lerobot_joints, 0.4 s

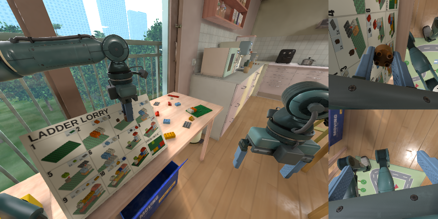R joints 104 54 -88 122 -75 97 -111, 366 -198 169, 0 0 -100, 0 -100 0, 110. L joints 132 49 -110 106 118 -95 11, 411 224 253, 1 1 -100, -66 -75 -1, 30. Torso joints 248. Base. Head 14 29. Camera 118 21 462, 85 20 -49, 23 -97 0
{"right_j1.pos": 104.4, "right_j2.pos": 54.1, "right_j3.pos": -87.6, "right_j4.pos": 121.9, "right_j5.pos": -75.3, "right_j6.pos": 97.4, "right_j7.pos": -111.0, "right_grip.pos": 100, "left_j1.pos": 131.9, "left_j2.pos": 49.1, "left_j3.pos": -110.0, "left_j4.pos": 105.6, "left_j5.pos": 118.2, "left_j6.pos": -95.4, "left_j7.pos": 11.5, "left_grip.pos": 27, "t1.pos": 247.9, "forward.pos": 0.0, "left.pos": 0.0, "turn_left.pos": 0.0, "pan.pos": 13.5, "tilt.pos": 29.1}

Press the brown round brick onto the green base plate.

{"right_j1.pos": 104.4, "right_j2.pos": 54.1, "right_j3.pos": -87.5, "right_j4.pos": 121.9, "right_j5.pos": -75.3, "right_j6.pos": 97.4, "right_j7.pos": -111.1, "right_grip.pos": 100, "left_j1.pos": 130.6, "left_j2.pos": 49.8, "left_j3.pos": -110.4, "left_j4.pos": 107.1, "left_j5.pos": 117.0, "left_j6.pos": -93.7, "left_j7.pos": 11.9, "left_grip.pos": 0, "t1.pos": 247.5, "forward.pos": 0.0, "left.pos": 0.0, "turn_left.pos": 0.0, "pan.pos": 13.5, "tilt.pos": 29.1}
